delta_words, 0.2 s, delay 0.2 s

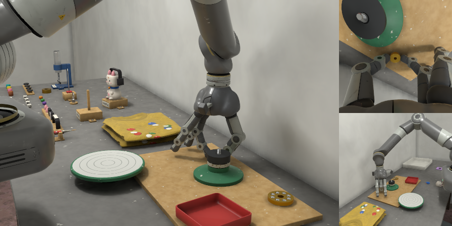R 118 414 1072, -1 100 1, -85 -1 52, 27, tips 0 -27 176, 30 106 171, 0 23 178, -30 99 175. Camera 453, 0 28 96, 100 1 0

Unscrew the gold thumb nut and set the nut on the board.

R up 37 near 1 open 27t500483500i500511492m500517500r500516490
